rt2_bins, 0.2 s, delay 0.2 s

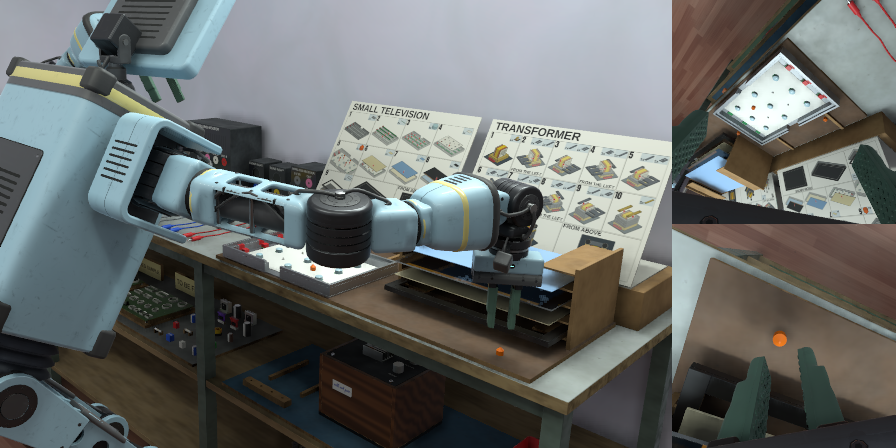R 437 -694 872, 0 1 -100, -61 79 1, 23. L 367 193 1174, 17 -45 -88, 86 50 -9, 110. Base. Camera -564 -1252 1353, 70 66 -28, 69 -72 3

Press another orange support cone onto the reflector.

0 128 128 128 128 128 128 203 128 128 128 128 128 128 0 128 128 128
